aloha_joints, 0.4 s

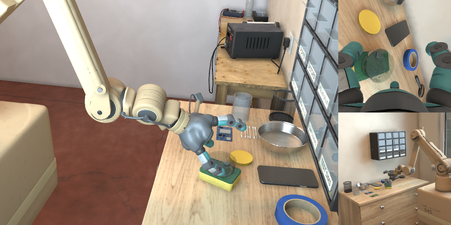R joints 88 50 160 19 36 37, 90 -666 105, 21 -80 -55, -76 -49 42, 117, tips 0 -69 120, 59 34 120, -60 34 120. Torso joints 112. Camera -682 -632 615, 87 11 -48, 15 -99 4
[1.544, 0.867, 2.798, 0.332, 0.627, 0.639, 0.88, 0.000, -0.069, 0.120, 0.059, 0.034, 0.120, -0.060, 0.034, 0.120, 0.112]

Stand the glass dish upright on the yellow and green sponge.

[1.571, 0.623, 2.743, 0.368, 0.635, 0.594, 0.98, 0.000, -0.076, 0.120, 0.065, 0.038, 0.120, -0.065, 0.038, 0.120, 0.112]
